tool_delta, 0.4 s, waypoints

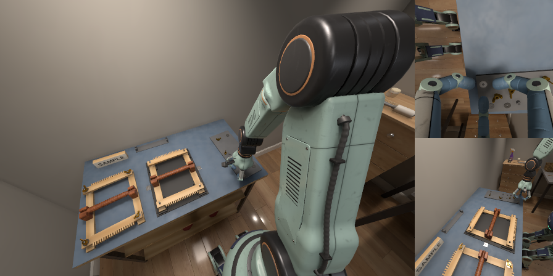R 151 635 354, -1 100 -1, 12 1 99, 32, tips 0 -25 133, 21 12 133, -21 11 133. Base. Camera 710, 0 74 67, 100 0 0

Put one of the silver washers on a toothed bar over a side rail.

R466517527499499508501t500500500i500500500m500500500 B500500500
